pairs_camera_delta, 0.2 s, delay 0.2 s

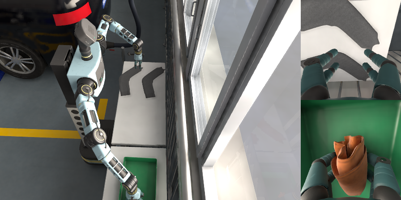R -90 611 1345, 9 74 67, -99 3 11, 28, tips 19 -23 132, 19 22 131, -19 21 131, -19 -22 132. L -103 -309 1936, -2 61 79, 9 -78 61, 58, tips 19 37 131, 19 -37 131, -19 -37 131, -19 37 131. Base. Camera 1462, 2 -62 -79

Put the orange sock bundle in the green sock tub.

R: position x=+1 y=-8 z=-9 rotation rx=-0.1 ry=+0.1 rz=-0.1 grip=+70 thumb thumb_x=+0 thumb_y=-35 thumb_z=+0 index index_x=+0 index_y=+35 index_z=+1 middle middle_x=+0 middle_y=+44 middle_z=-2 ring ring_x=+0 ring_y=-35 ring_z=+0 | L: position x=+0 y=+0 z=+0 grip=+1 thumb thumb_x=+0 thumb_y=+1 thumb_z=-1 index index_x=+0 index_y=+0 index_z=+0 middle middle_x=+0 middle_y=+0 middle_z=+0 ring ring_x=+0 ring_y=+0 ring_z=+0 | base forward=+0 left=+0 turn_left=+0.0
